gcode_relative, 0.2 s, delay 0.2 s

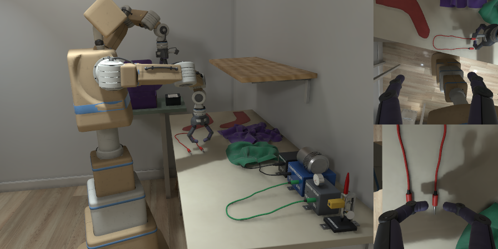R 437 -87 37, 0 0 -100, 100 -8 0, 26, tips 0 -22 130, 0 21 131. L 344 161 343, 0 0 -100, 0 -100 0, 126, tips 0 75 146, 0 -74 147. Base. Camera -86 -1358 581, 32 90 -31, 94 -35 -5

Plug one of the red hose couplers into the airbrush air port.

T1 G91 G1 X-0.3 Y-1.0 Z-18.1 A0.0 B0.0 C0.0 S26.0
